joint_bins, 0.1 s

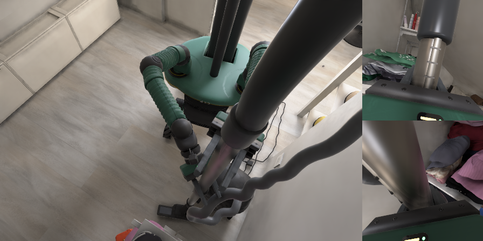R joints 17 56 74 67 128 -30 2, 718 125 731, 60 63 -49, 70 -71 -4, 43. L joints -17 23 -16 53 -101 -11 -71, 751 72 1104, 95 -25 19, -25 -97 -1, 42. Torso joints 171. Base. Camera 865 30 1514, -45 -11 -88, -30 95 4

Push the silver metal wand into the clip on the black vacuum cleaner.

124 130 128 122 128 126 126 77 128 131 124 123 127 125 133 76 128 128 128 128
